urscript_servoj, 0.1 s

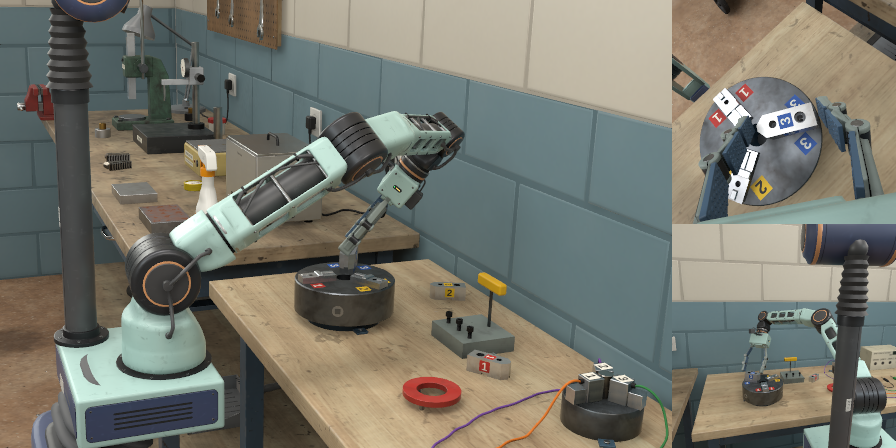R joints 5 57 55 60 -8 94 -109, 480 299 149, -52 31 -80, 52 85 0, 82. Torso joints 293. Base. Camera -259 -1382 690, 37 89 -27, 93 -38 3
servoj([0.0841, 0.9891, 0.9526, 1.0455, -0.1479, 1.6433, -1.9057])
rq_move(104)
set_torso([0.293])
set_base([0.000, 0.000, 0.0000])

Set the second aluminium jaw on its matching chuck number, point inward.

servoj([0.0749, 0.9500, 0.9146, 0.9876, -0.1320, 1.6209, -1.7712])
rq_move(51)
